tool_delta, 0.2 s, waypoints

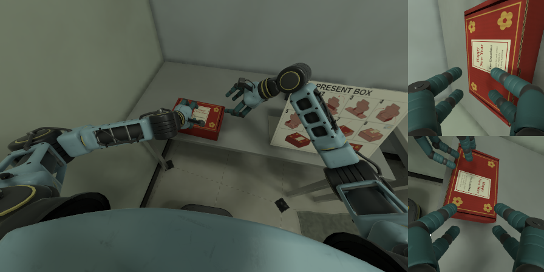R 107 387 390, -58 74 32, 12 -31 94, 50, tips 19 -33 131, 19 33 131, -19 33 131, -19 -33 131. L -55 436 390, 25 60 76, -19 80 -57, 38, tips 18 27 131, 19 -27 131, -19 -27 131, -19 27 131. Base. Head 8 58. Camera 1372, 0 85 53, 100 0 0

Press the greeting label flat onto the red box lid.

R500500500500500500501t500500500i500500500m500500500r500500500 L482459506495500500506t500503500i500496500m500496500r500504500 B500500500
